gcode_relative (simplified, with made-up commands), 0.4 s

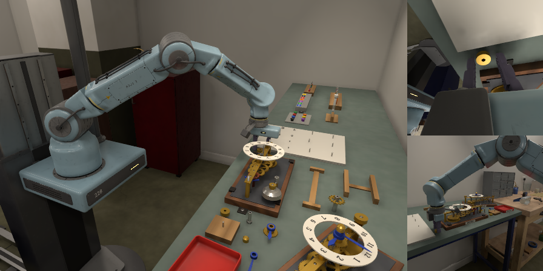R 589 351 22, 1 0 -100, 100 -2 1, 35. Base. Camera 781 -530 461, -39 83 -41, 91 42 0

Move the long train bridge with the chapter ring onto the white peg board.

G91 G1 X7.1 Y-25.1 Z56.3 A-0.1 B0.2 C0.0 S34.6
